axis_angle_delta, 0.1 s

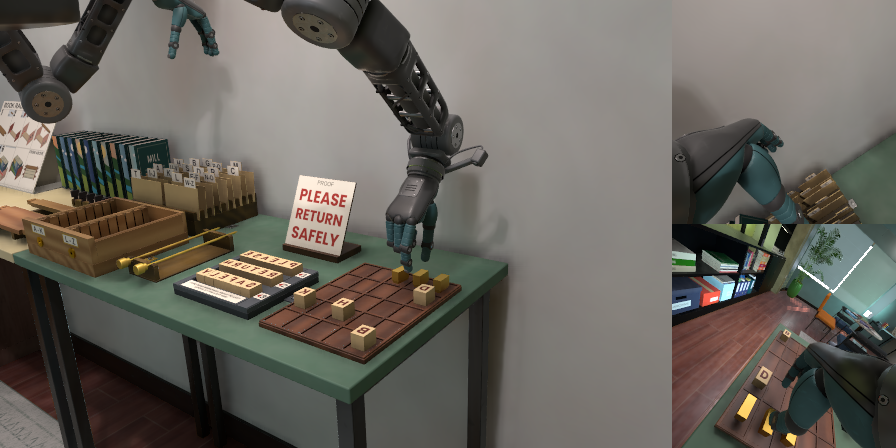R 382 -504 863, 0 -2 -100, -100 -1 0, 23, tips 15 20 124, 15 74 125, 6 43 74, -10 40 66. L 458 116 1211, 0 0 -100, -100 0 0, 96, tips 15 12 123, 21 -106 124, 4 -106 125, -13 -107 122. Camera -414 -1000 1235, 73 61 -31, 63 -78 -6

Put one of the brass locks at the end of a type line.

right position: 1.6 -2.7 -0.3; rotation: 0.97 -0.24 0.06 0.8; thumb: 0.0 0.0 0.0; index: 0.0 0.0 0.0; middle: 0.0 0.0 0.0; ring: 0.0 0.0 0.0
left position: 0.0 0.0 0.0
